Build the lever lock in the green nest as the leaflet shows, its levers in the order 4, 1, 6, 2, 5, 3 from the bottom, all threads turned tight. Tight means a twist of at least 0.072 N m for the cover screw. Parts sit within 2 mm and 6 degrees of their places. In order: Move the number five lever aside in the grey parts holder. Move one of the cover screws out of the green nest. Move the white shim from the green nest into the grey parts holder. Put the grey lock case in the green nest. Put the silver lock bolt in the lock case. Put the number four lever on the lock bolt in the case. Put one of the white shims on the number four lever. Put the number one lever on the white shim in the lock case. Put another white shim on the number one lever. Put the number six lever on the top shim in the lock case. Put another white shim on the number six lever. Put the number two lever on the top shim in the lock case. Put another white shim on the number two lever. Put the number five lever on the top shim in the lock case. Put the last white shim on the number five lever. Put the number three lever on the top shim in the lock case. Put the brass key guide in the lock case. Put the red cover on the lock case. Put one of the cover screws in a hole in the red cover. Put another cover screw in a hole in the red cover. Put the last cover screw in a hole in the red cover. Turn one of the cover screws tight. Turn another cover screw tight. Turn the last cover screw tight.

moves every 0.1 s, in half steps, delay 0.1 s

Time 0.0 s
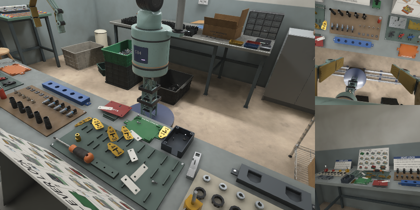C535 R365563500500600500414500551176e424393555

hold
B500503500
B500509500
B500519500
B500529500
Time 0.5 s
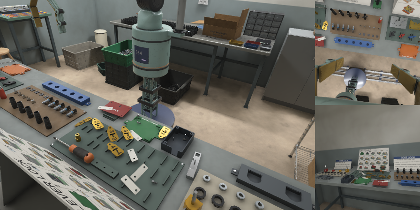C535 R368563498500600500414500551176e428393553

B500538499
B501545499
B501551500
B500557500
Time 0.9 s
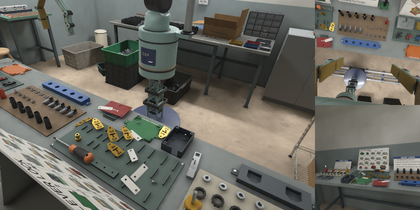C535 R383563488500600500414500552176e443393544

B500562499
B500564499
B500566499
B500565500
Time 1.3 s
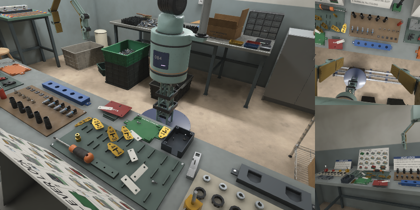C535 R404563476500600500414500552176e461393533

B500564500
B501561499
B501556499
B500550499
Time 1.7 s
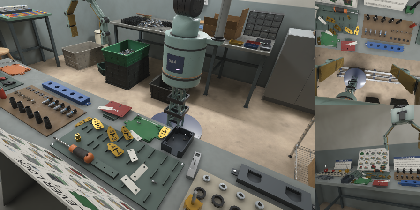C535 R429563460500600500415500552176e489393516

B499544500
B500536500
B501528500
B500518500
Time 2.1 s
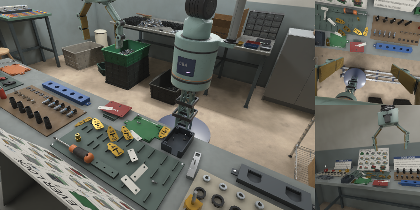C535 R442563453499600500415499552176e501393509

B499509500
hold
hold
hold
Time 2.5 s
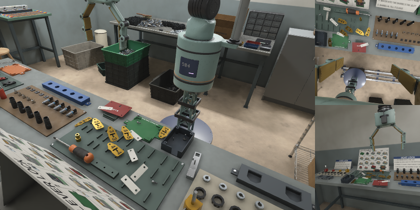C535 R445563451500600500415500552176e505393506

hold
hold
R508500485500500500460
R516500463500500500460
R529500432500500500460
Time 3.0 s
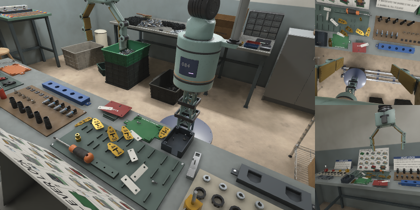C535 R446563449500600500415500552176e506393505

R539500409500500500460
R546500396500500500460
R547500392500500500460
R547500392498500500460
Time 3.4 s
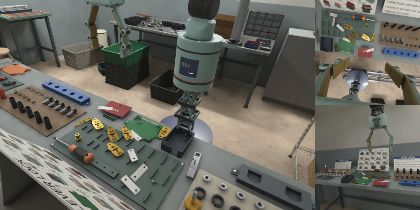C535 R455563430500600501415499552126e510397492

R549500392496500500471
R548502394
R544500394
R539500405
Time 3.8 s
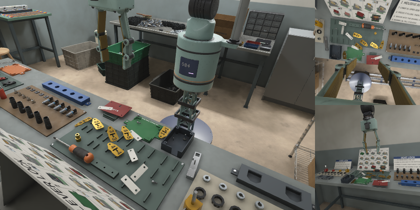C535 R465563407499600502415498552090e515403480

R534500419
R523502444
R515500465
R505500486
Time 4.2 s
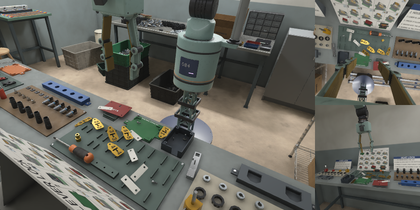C535 R472563391499600502415498552090e517406472

hold
hold
hold
R500498500
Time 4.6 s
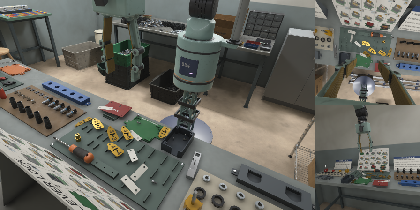C535 R472563390499600500415499552090e517406473

hold
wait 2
R498500500
hold
hold
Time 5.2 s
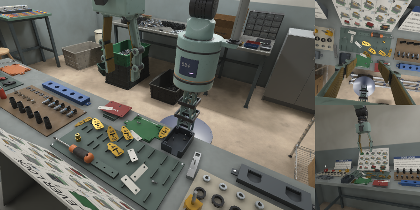C535 R472563390500600500415500552090e517406473

hold
R500502500
R500512500e500512500
R500526500e500526500
R500538500e500540500
R500546500e498546498
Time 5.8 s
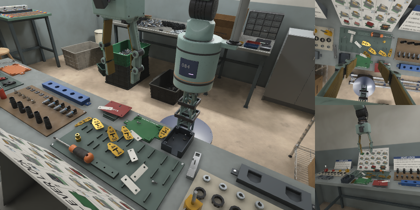C535 R472566390500600500415500552090e517409473

R500554500e497548494
R500548500e498544496
R500540500e500542500
R502540500e500542500
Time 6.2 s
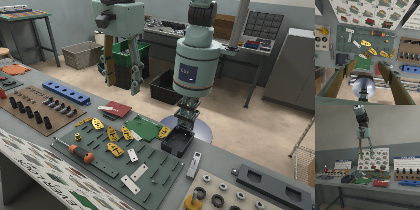C535 R472577390500600500415500552090e517421472

R500542500e500542500
R500542500e500542500
R500542502e498542500
R500542500e498542500
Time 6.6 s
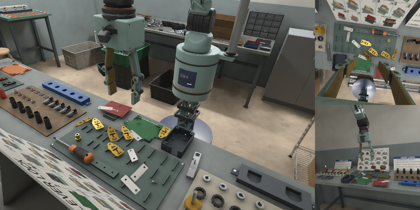C535 R472586390500600500415500552090e517430472

R500540500e500542500
R500540500e500542500
R500542500e500542500
R500540500e500542500
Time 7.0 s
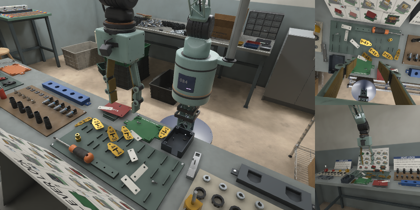C535 R472595390500600500415500552090e516439472

R500532500e502540502
R500522500e502530504
Re502516502
hold
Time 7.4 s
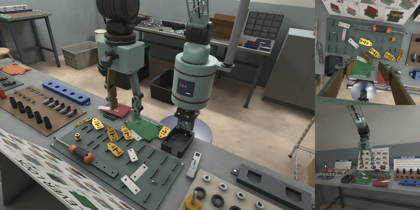C535 R472601390500600500415500552090e517445473

hold
hold
hold
R500508500502488502460
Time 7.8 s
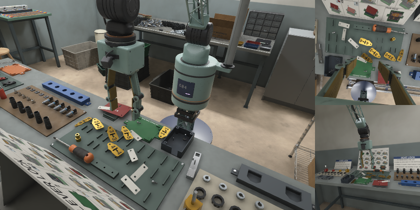C535 R472601390500600500415500552090e517445473

R502516498502474504460
R504526498503456510460
R504532500505442515460
R506538499507432515460
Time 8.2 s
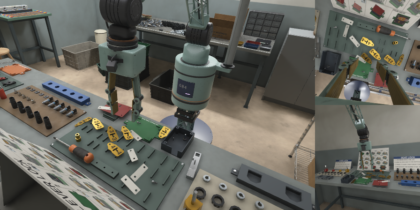C535 R472605390495600501405495530061e519446470

R504540498509428515460
R506538497509428515460
R506536499509432513468
R504530498509444509500
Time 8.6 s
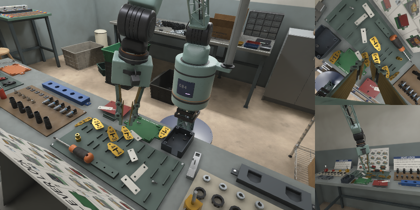C535 R473613390485599502402485483018e522448467

R504526498507458507500
R502522498504476504500
R500518502500490502500
R500510502
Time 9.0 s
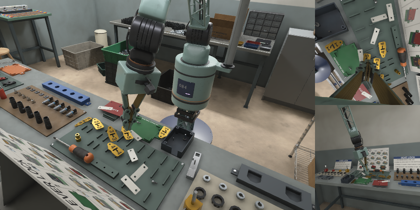C535 R474619389479598501414482451000e523450463

hold
hold
hold
hold
R500512500502500502500
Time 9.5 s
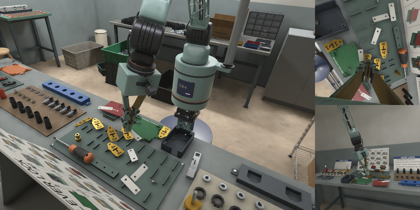C535 R474620390479598500415482451000e523450463

R500522500
R500524498502500502500
R500516500
R500514500
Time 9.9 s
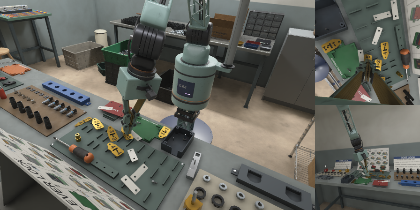C535 R474623389478598501415481451000e523453460

R500514500498500502500
R498508502495504506500
R496506502493508505500
R492506503496508498500
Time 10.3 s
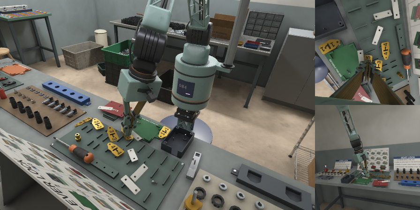C535 R474625389475597499414478453000e523452460

R488504503499508490500
R488504503500506484500
R487506505500506482500
R487506505498506480500
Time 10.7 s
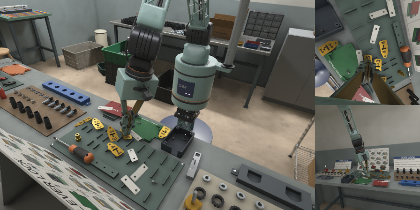C535 R472625390481598499411483457000e520453461

R488506503496504480500
R490506503496504480500
R492506501496504482500
R494506501
